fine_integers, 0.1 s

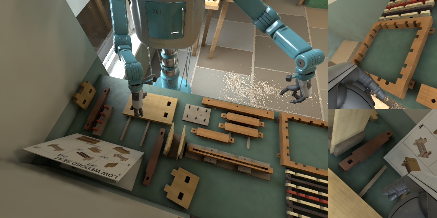R 525 -86 136, -31 4 -95, 94 -13 -31, 96, tips 15 -12 123, 21 106 124, 4 106 125. L 424 652 144, -13 -17 -98, -59 -78 21, 29, tips 15 -17 124, 15 -77 125, 6 -43 75. Base. Camera 891 103 860, -43 -9 -90, -11 99 -5
52471,-8638,13572,-21791,-19013,3026,9600,1503,-1202,12307,2121,10564,12425,404,10633,12533,42416,65239,14391,27870,-9312,-969,2864,1523,-1659,12398,1522,-7706,12513,617,-4340,7471,0,0,0

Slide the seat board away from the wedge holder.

52480,-8633,11645,-21798,-19017,3018,9600,1500,-1198,12309,2123,10560,12426,403,10630,12534,42421,65240,12507,27866,-9320,-967,2876,1539,-1646,12397,1525,-7760,12486,618,-4341,7483,0,0,0
